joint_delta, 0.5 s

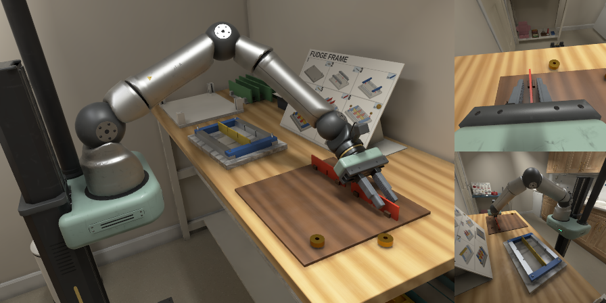R joints -9 65 -44 91 141 -28 116, 571 -379 40, -1 -84 -54, -100 1 0, 26. Torso joints 543. Camera 32 -884 513, 31 85 -42, 91 -39 -12

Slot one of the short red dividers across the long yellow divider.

R500501499502500505504474
